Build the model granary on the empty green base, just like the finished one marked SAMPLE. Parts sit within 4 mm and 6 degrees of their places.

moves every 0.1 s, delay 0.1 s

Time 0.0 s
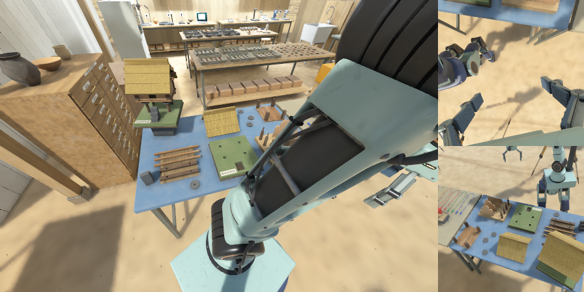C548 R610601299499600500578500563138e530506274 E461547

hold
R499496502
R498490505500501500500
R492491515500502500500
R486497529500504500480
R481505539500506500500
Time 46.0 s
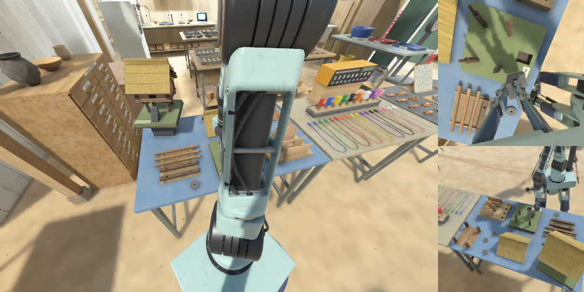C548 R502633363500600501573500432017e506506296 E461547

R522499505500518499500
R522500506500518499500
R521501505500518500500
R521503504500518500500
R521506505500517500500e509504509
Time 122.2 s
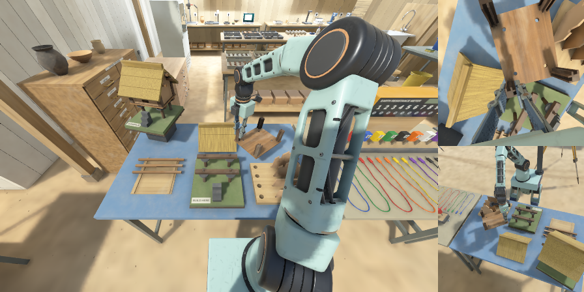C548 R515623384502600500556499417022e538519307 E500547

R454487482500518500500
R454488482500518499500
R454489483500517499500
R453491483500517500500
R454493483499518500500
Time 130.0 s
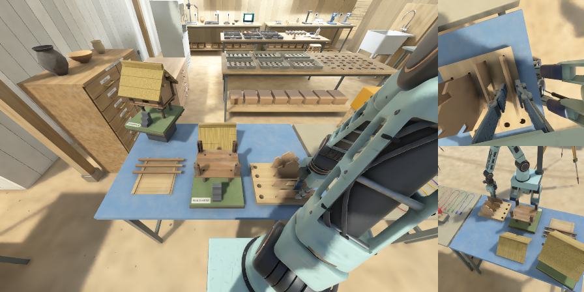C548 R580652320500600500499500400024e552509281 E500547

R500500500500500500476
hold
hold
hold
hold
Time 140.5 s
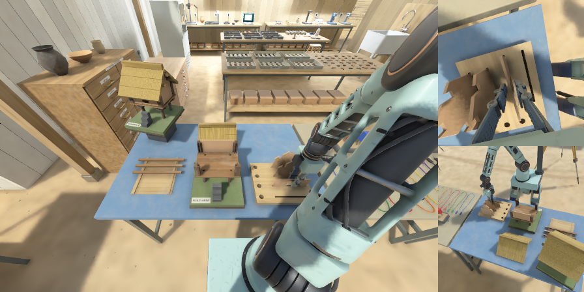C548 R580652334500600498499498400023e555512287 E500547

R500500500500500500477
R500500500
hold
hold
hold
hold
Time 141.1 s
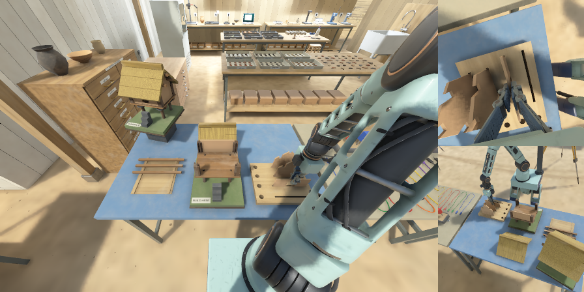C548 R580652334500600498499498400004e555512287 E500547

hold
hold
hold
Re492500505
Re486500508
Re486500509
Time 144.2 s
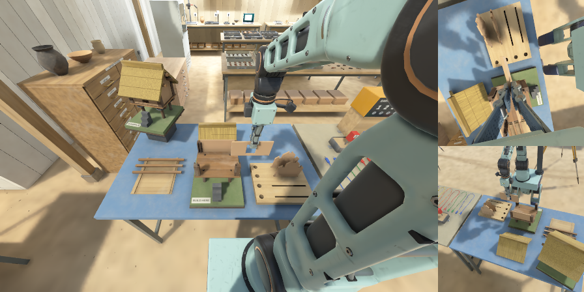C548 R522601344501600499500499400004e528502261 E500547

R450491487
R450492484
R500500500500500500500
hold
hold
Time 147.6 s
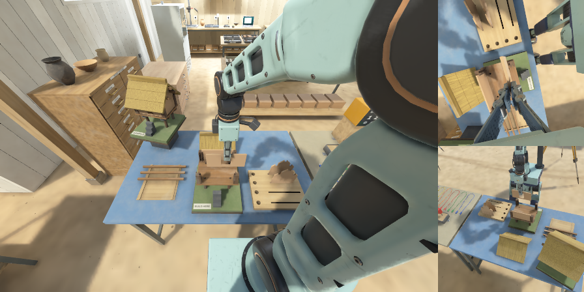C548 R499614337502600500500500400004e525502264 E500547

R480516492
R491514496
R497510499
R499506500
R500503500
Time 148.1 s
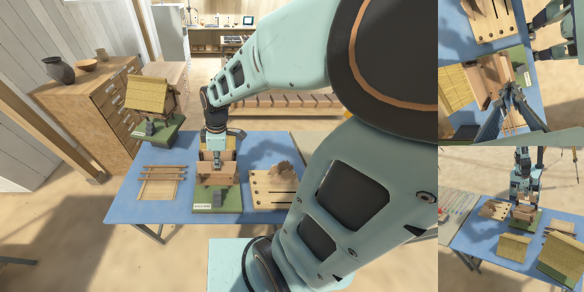C548 R493620334501600500500500400004e523503267 E500547

hold
hold
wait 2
R502502500
R503504499500500501500
R503505499
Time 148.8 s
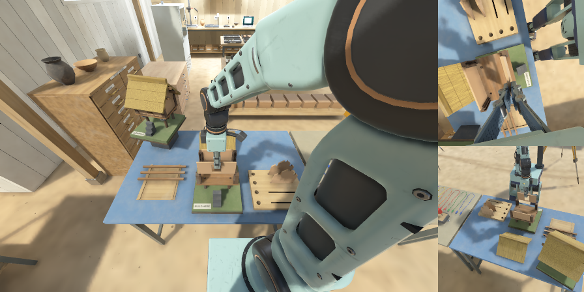C548 R494621334501600500500500400004e523503267 E500547

R501504499
R500506500
R499509500
R500514500
R500519500
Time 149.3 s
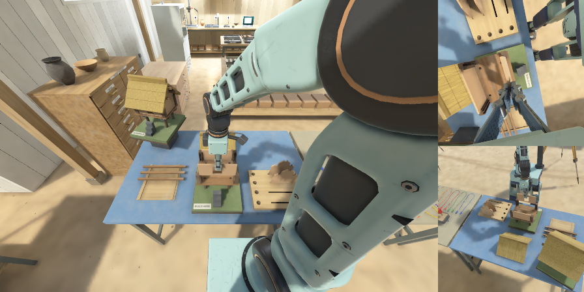C548 R494625334500600499500499400004e522503270 E500547

R500522500
R500523500
R500523500
R500521500
R500515499
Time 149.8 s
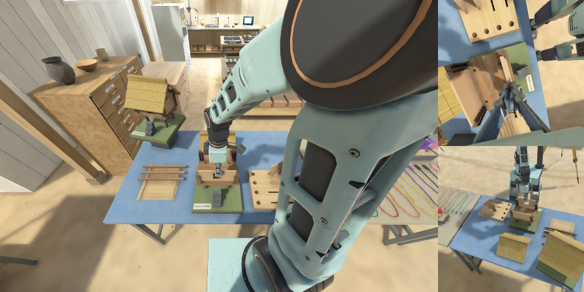C548 R494637334500600499500499400004e519505278 E500547

R500508499
R500504500
hold
hold
hold
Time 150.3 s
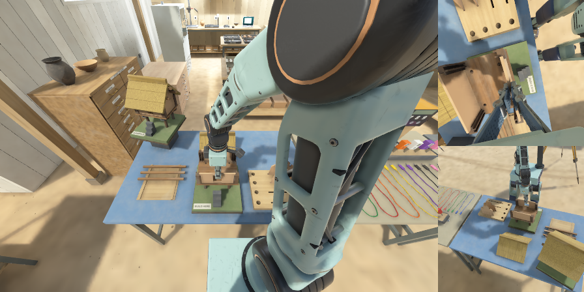C548 R494640334500600500500500400004e518506279 E500547

R500504500500500500514
hold
hold
R500501500
hold
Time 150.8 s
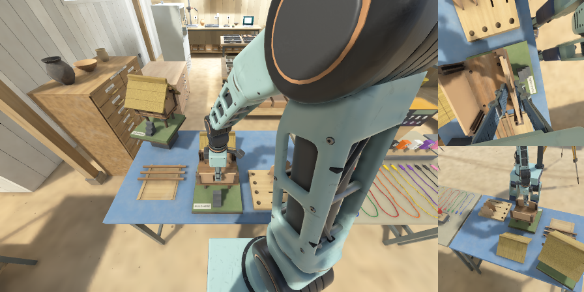C548 R494641334500600500500500400020e518506280 E500547

hold
hold
hold
R500490500
R501481500
R508473501
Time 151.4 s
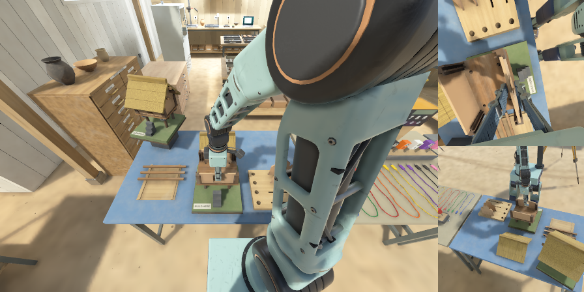C548 R494638334500600500500500400020e519505277 E500547

R517471502
R525479504
R533488506
R539495507
R543499507
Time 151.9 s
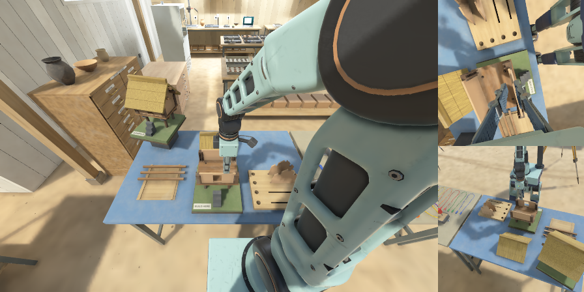C548 R507627336500600500500500400020e525503269 E500547

R541501506
R538502506499500499503
R542503506
R548505508
R551506508
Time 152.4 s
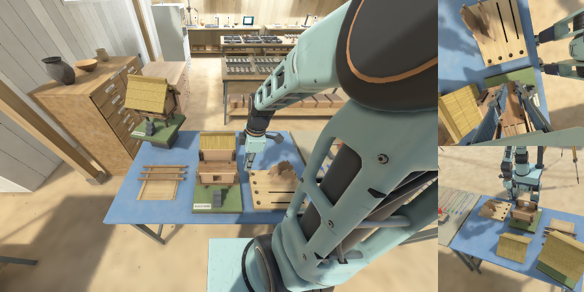C548 R530628340500600499500499400023e528503273 E500547

R552505508
R553505508501501499500
R554506508
R554507508
R552508508
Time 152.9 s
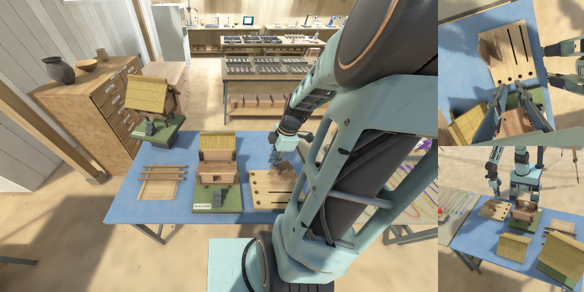C548 R559631344499600499499499400023e534506283 E500547

R548511507500500499500
R542515506
R527518504
R511517502
R502512501
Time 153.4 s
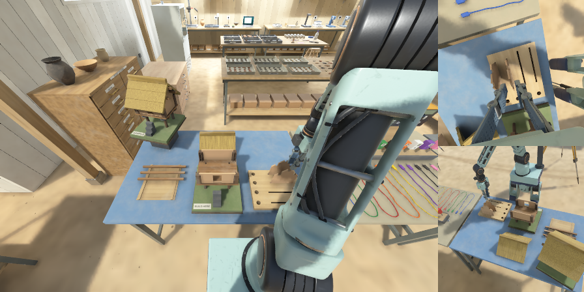C548 R580639347499600499499499400023e541512295 E500547

R500507500
R500504499
hold
hold
hold
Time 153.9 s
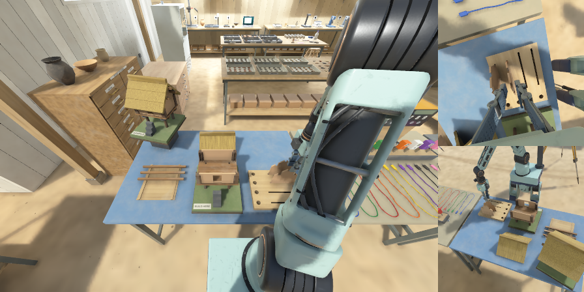C548 R580642347500600499499499400023e541513296 E500547

hold
R500507501499500500500
R499515501
R500523501
R500526499
R500522500
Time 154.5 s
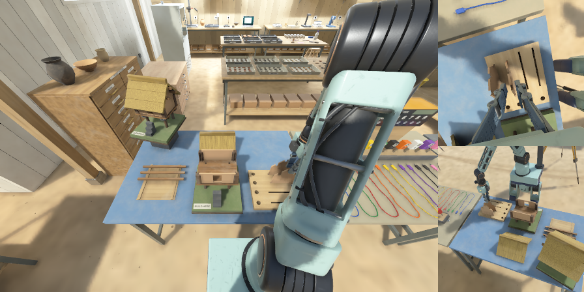C548 R580649347500600498499498400023e543516302 E500547

R500514500
R500507499
R500502500
hold
R500500500500500499477
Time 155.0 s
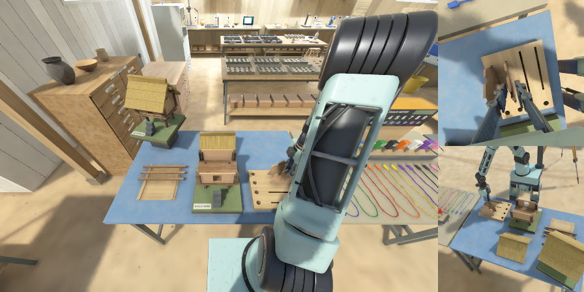C548 R580655347500600498499498400023e544518304 E500547

hold
hold
hold
hold
hold
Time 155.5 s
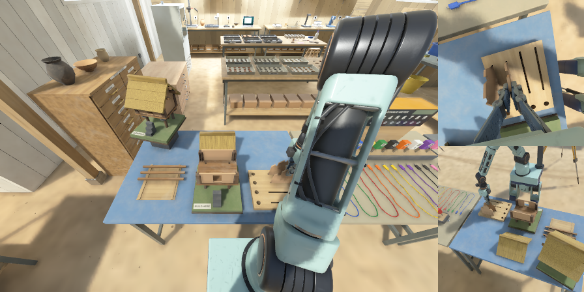C548 R580655347501600498499498400006e544518304 E500547

hold
hold
R500492500
R500484500
R498477500500499500500
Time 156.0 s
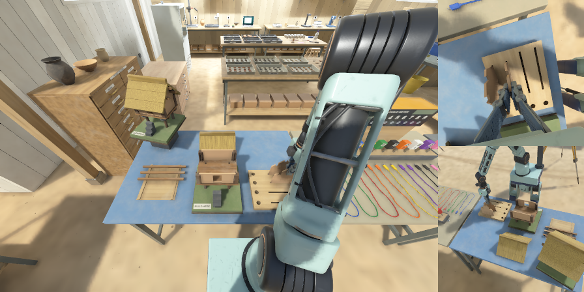C548 R580651347501600498499498400005e543516302 E500547

R495472501500498501500
R485467502500494501500
R473463502500489500500
R465463502499486500500
R461465502499484500500
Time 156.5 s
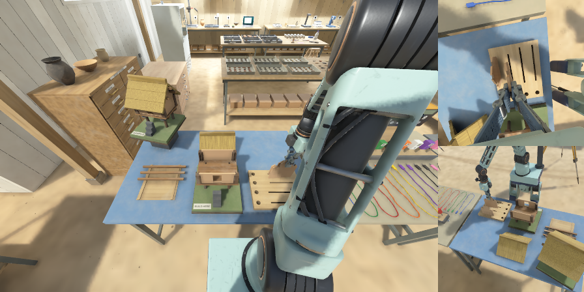C548 R569633348501600499514499401005e536509289 E500547

R459466502500483501500
R458467501500483501500
R458467502499483501500
R458467503499483501500
R458468502500483501500
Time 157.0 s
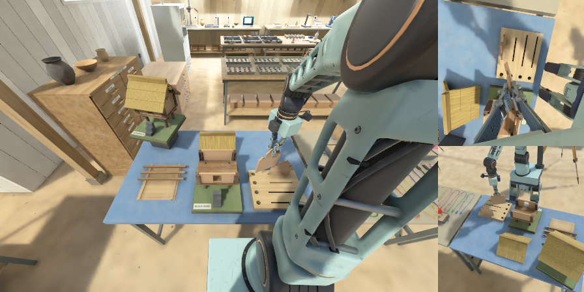C548 R547615349501600498545498411005e530504274 E500547

R458468502500482501500
R459471502499483501500
R459475502499483501500
R459483502500483501500
R459491501500484501500
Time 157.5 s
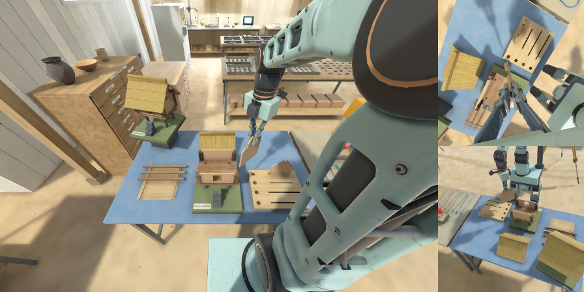C548 R524600350501600499572498430005e528503268 E500547

R458496502500483501500
R457498502500482500500
R457498501500482500500
R457498501500482501500
R457499501500482501500
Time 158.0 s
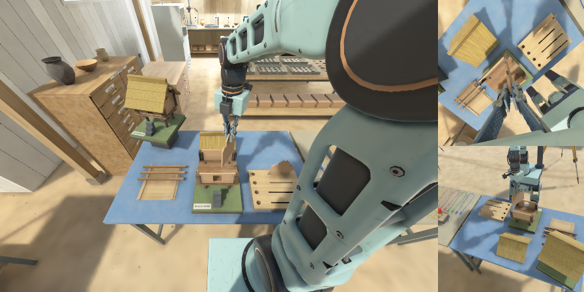C548 R500599351501600499591498459005e524503271 E500547

R457499502501482501500
R456500501501482501500
R457502501500483501500
R459506501500483500500
R464510501500485500500
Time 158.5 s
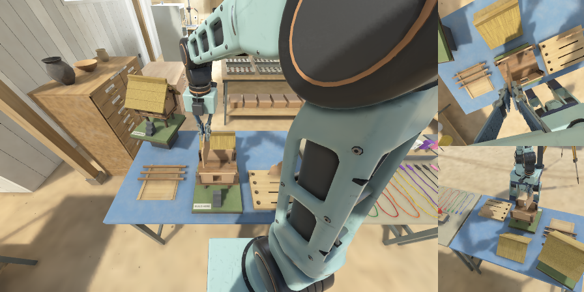C548 R477600351502600499600498491005e518506279 E500547

R477513501500491501500
R491515501500496501500
R498512500
R500507500
hold
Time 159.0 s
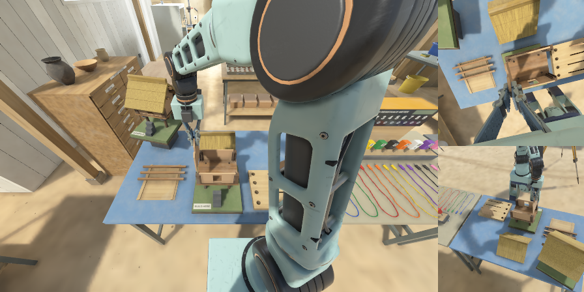C548 R470606351501600499600499500005e516507283 E500547

hold
R500500500
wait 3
R501502500501500500500
R501504500
R501505500501500499500
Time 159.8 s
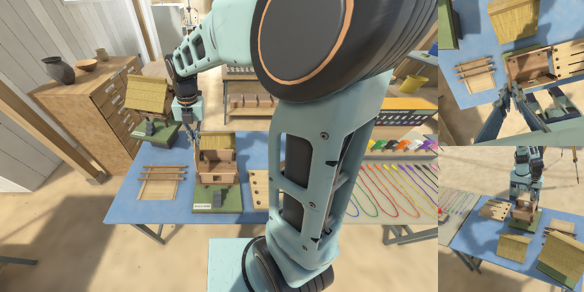C548 R470607351501600500600499500005e516507282 E500547

R501506500
R500507500
R500508501
R500514500
R500520500
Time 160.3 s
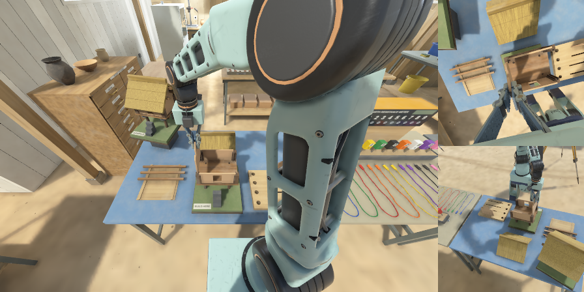C548 R471612351502600501600498500005e515508284 E500547

R500523500
R500523500
R500522500
R500520500
R500515500
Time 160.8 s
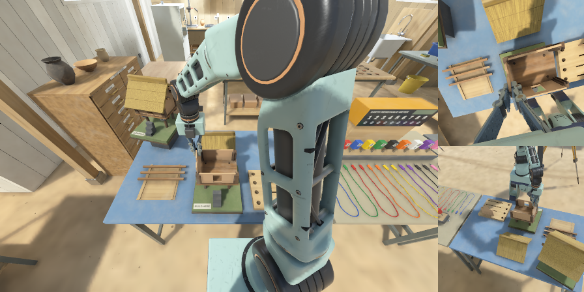C548 R471624351502600501600498500005e513510289 E500547

R500510500
hold
hold
hold
hold
